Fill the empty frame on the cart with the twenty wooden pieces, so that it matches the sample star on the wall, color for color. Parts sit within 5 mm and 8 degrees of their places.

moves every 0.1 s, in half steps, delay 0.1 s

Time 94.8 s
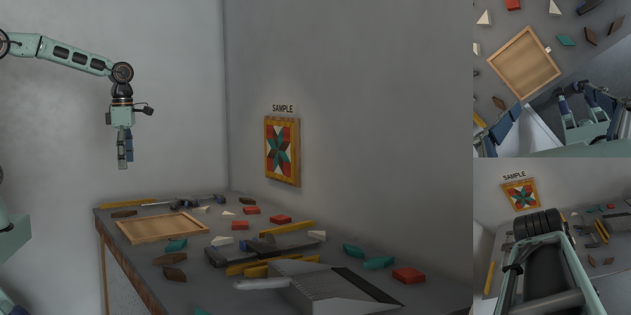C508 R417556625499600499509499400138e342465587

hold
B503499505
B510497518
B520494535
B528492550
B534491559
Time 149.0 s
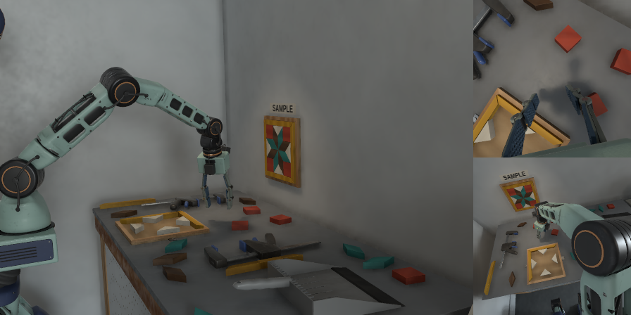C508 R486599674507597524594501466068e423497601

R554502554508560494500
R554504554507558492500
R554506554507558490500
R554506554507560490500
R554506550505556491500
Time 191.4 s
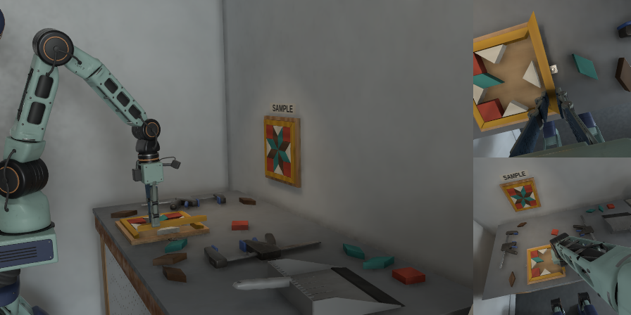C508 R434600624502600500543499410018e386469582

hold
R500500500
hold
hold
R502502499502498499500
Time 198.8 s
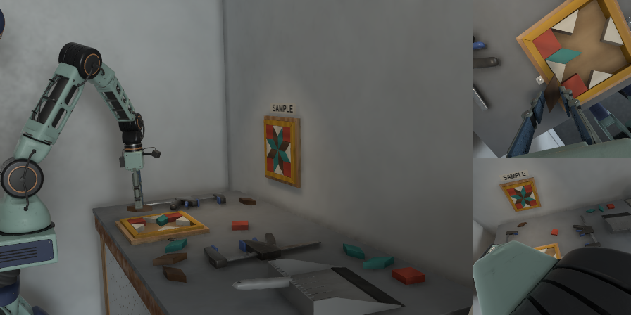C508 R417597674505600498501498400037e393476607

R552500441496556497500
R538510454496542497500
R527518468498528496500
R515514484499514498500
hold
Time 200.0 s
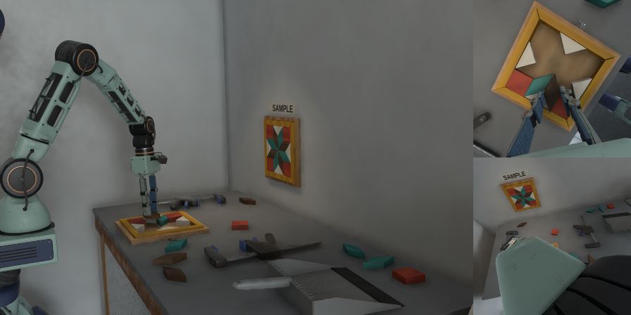C508 R427600663506600494467496406037e393475606

R495506503
R492504506
R494506507503500501500
R501512502504500505500
R503516496508500507500
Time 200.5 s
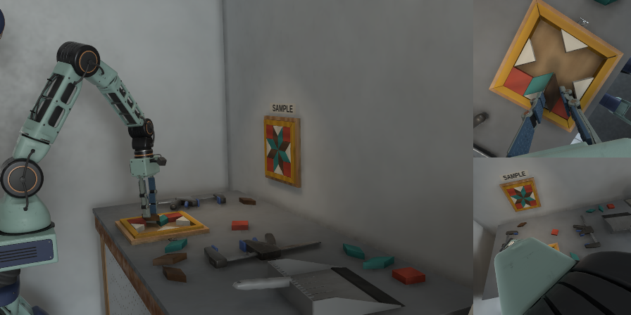C508 R426602664506600494467496406037e393476607

R505516496509500509500
R504510498
R501502502504500503500
R499500503
R500500500500500500500
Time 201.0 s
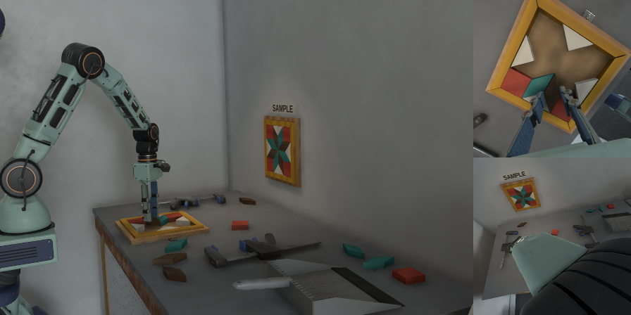C508 R427605664500600499467499406037e397477605

R500500500498500501510
R500500500500500500507
hold
hold
hold
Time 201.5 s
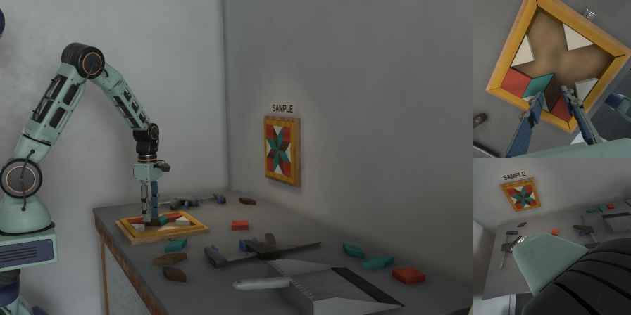C508 R427605664500600500467500406045e397477605

hold
R500490500
R504480500
R529476495500496500500
R559476490500492500523
R582482486500492500500e537516485
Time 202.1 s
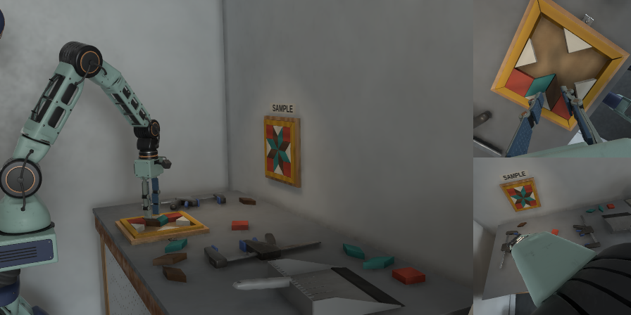C508 R431600663500600500469500405044e397477602

R594486485500490500500
R601490484500488500500
R601490484500488500500
R601494484499488498500
R601498484501488497500
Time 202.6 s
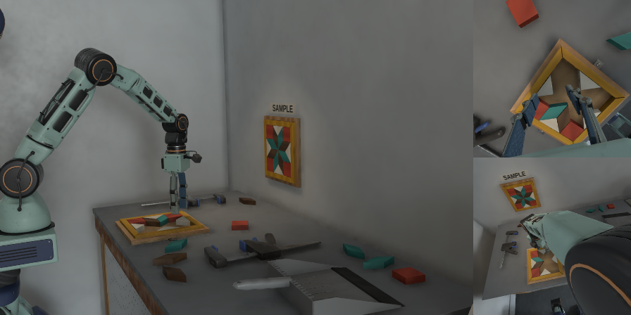C508 R454597659499600500478500402067e408483600

R600502482501490497500
R600504482500490500500
R597508486500488500500
R601510484501488497500e553560500
R598510483501490497500e551564501
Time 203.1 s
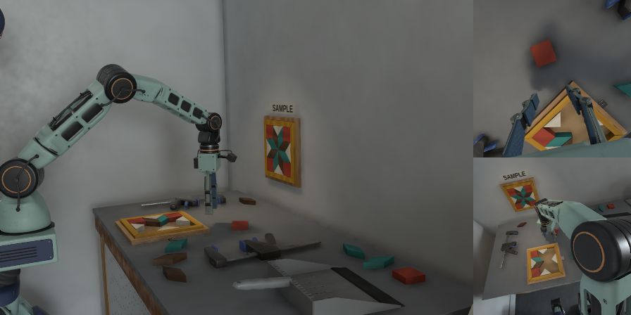C508 R482598655499600500489499401067e422495600

R590512485501490497500
R566518491501492497500
R544524495
R522516499499498498500
R506506499
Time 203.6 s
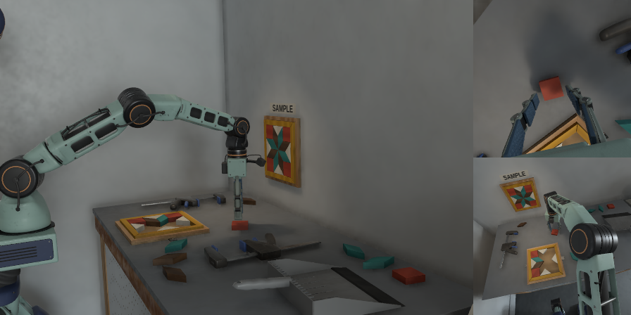C508 R503603651499600500497500400067e434513602

hold
hold
hold
hold
R496510502
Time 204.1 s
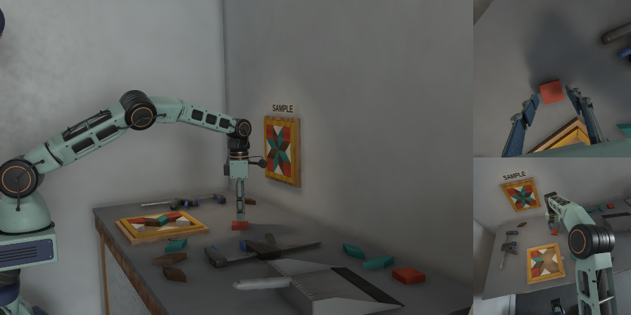C508 R503603651500600500498500400067e433513602

R495522504500498500500
R497524504
R501518502
R500510500
R500506500502500499477
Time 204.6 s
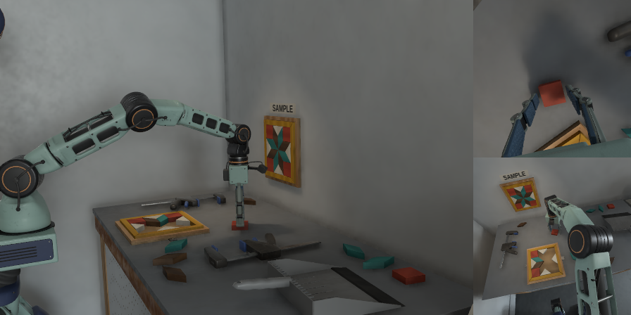C508 R503607652500600500499500400067e434514603

hold
hold
R500502500
hold
hold
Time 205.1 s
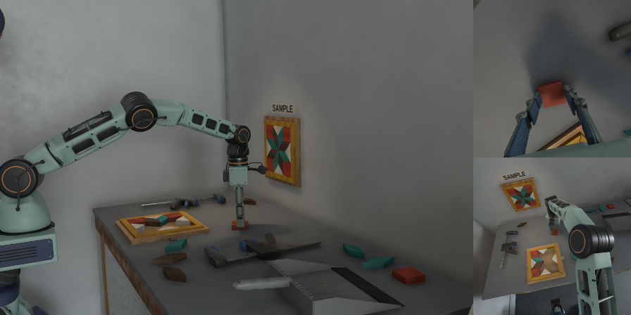C508 R503608652500600500499500400053e434514602

R500492500
R496482500
R472468497501492502500
R446462494502484504500
R423460492504476503500
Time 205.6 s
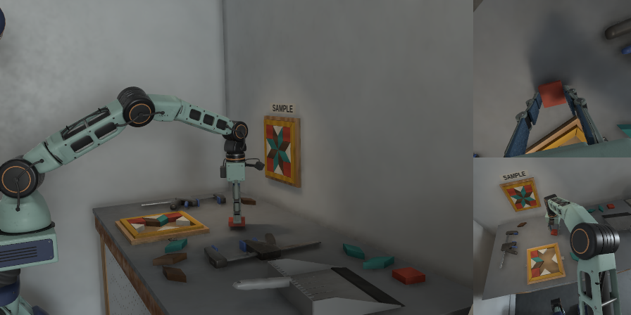C508 R497602651499600501504501400053e431507599

R407466490503472505500
R400478489503470507500e461442459
R398488490503470507500e464452460
R402494488502470508500
R410496491502472508500
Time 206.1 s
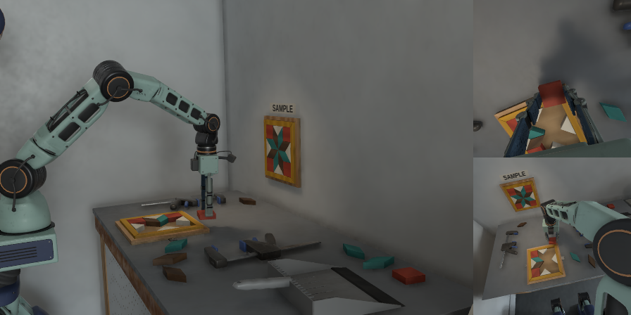C508 R473597648495600504529505404053e421492590

R429508494502478508500
R454516495501486506500
R477514498
hold
hold
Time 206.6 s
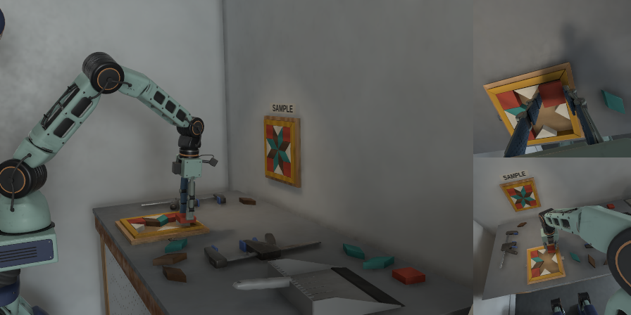C508 R459599647490599503542507410053e415486587

hold
hold
R499504503
R497510504498500501500
R497512504
R499510503
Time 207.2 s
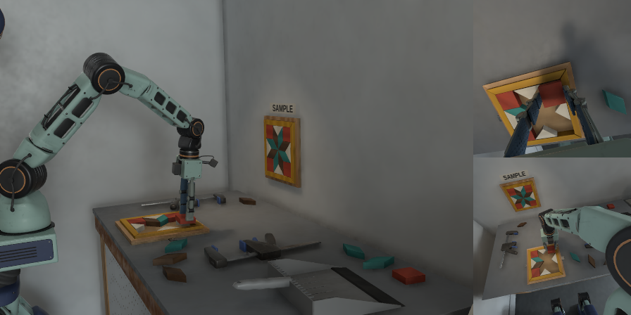C508 R459600647490599503542507409053e416487587

R502506499
R504506498
R502508499500500496500
R498510501498500492500
R496512502496500486500
